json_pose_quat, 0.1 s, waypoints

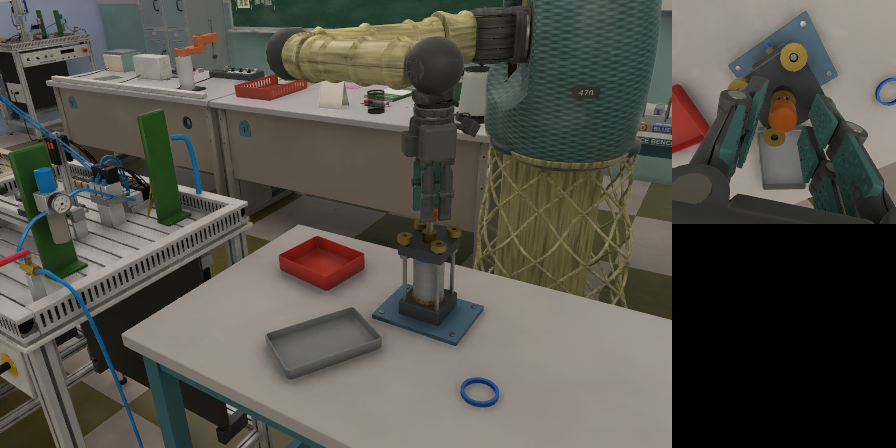R 713 -323 222, 0 0 -100, 95 32 0, 39. Base. Camera 1600 -281 607, -88 -21 -43, -21 98 -5
{"arm": {"position": [0.713, -0.323, 0.222], "rotation": [0.002, -0.582, -0.813, 0.001], "gripper": 0.039}, "base": [0.000, 0.000, 0.000]}

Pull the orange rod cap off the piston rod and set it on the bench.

{"arm": {"position": [0.713, -0.324, 0.218], "rotation": [0.002, -0.582, -0.813, -0.001]}}
